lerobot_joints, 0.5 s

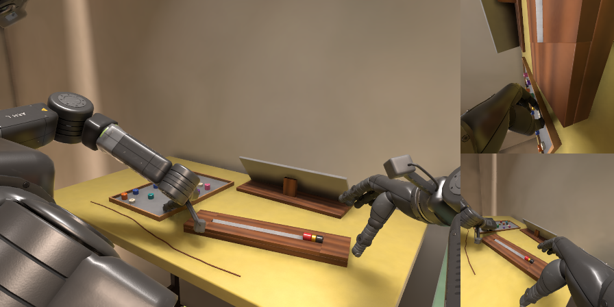R joints 48 53 -9 91 102 -73 -12, 545 -293 134, 1 58 -81, 81 47 35, 96, tips 15 -12 123, 21 106 124, 4 106 125, -13 107 122, -28 104 102. L joints 106 20 -118 95 43 -101 63, 578 206 16, 0 80 -60, -100 0 0, 7, tips 14 -32 125, 15 -64 126, 6 -44 74, -10 -41 66, -22 -39 59. Torso joints 169. Base. Camera -7 -450 407, 76 59 -27, 61 -79 0
{"right_j1.pos": 47.5, "right_j2.pos": 53.0, "right_j3.pos": -9.4, "right_j4.pos": 91.2, "right_j5.pos": 102.0, "right_j6.pos": -73.1, "right_j7.pos": -11.8, "right_grip.pos": 100, "right_thumb_x.pos": 15.0, "right_thumb_y.pos": -12.1, "right_thumb_z.pos": 123.1, "right_index_x.pos": 21.1, "right_index_y.pos": 105.7, "right_index_z.pos": 124.2, "right_middle_x.pos": 4.0, "right_middle_y.pos": 106.3, "right_middle_z.pos": 125.3, "right_ring_x.pos": -12.5, "right_ring_y.pos": 106.7, "right_ring_z.pos": 121.6, "right_little_x.pos": -28.1, "right_little_y.pos": 104.4, "right_little_z.pos": 102.2, "left_j1.pos": 105.9, "left_j2.pos": 19.6, "left_j3.pos": -117.6, "left_j4.pos": 95.3, "left_j5.pos": 42.6, "left_j6.pos": -100.9, "left_j7.pos": 62.7, "left_grip.pos": 7, "left_thumb_x.pos": 14.2, "left_thumb_y.pos": -31.9, "left_thumb_z.pos": 124.9, "left_index_x.pos": 14.9, "left_index_y.pos": -64.4, "left_index_z.pos": 126.2, "left_middle_x.pos": 5.9, "left_middle_y.pos": -43.8, "left_middle_z.pos": 73.9, "left_ring_x.pos": -9.8, "left_ring_y.pos": -40.7, "left_ring_z.pos": 65.7, "left_little_x.pos": -21.5, "left_little_y.pos": -39.4, "left_little_z.pos": 59.5, "t1.pos": 169.1, "forward.pos": 0.0, "left.pos": 0.0, "turn_left.pos": 0.0}

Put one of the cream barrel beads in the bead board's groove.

{"right_j1.pos": 47.6, "right_j2.pos": 52.9, "right_j3.pos": -9.4, "right_j4.pos": 91.2, "right_j5.pos": 101.9, "right_j6.pos": -73.1, "right_j7.pos": -11.7, "right_grip.pos": 100, "right_thumb_x.pos": 14.9, "right_thumb_y.pos": -12.0, "right_thumb_z.pos": 123.1, "right_index_x.pos": 21.1, "right_index_y.pos": 105.6, "right_index_z.pos": 124.3, "right_middle_x.pos": 3.9, "right_middle_y.pos": 106.3, "right_middle_z.pos": 125.3, "right_ring_x.pos": -12.6, "right_ring_y.pos": 106.7, "right_ring_z.pos": 121.6, "right_little_x.pos": -28.2, "right_little_y.pos": 104.3, "right_little_z.pos": 102.2, "left_j1.pos": 106.4, "left_j2.pos": 19.9, "left_j3.pos": -117.4, "left_j4.pos": 95.7, "left_j5.pos": 42.9, "left_j6.pos": -101.0, "left_j7.pos": 62.3, "left_grip.pos": 0, "left_thumb_x.pos": 15.1, "left_thumb_y.pos": -37.3, "left_thumb_z.pos": 123.9, "left_index_x.pos": 15.9, "left_index_y.pos": -56.5, "left_index_z.pos": 125.0, "left_middle_x.pos": 5.9, "left_middle_y.pos": -43.9, "left_middle_z.pos": 71.4, "left_ring_x.pos": -9.8, "left_ring_y.pos": -40.7, "left_ring_z.pos": 64.2, "left_little_x.pos": -21.5, "left_little_y.pos": -39.4, "left_little_z.pos": 58.0, "t1.pos": 168.8, "forward.pos": 0.1, "left.pos": 0.1, "turn_left.pos": 0.0}
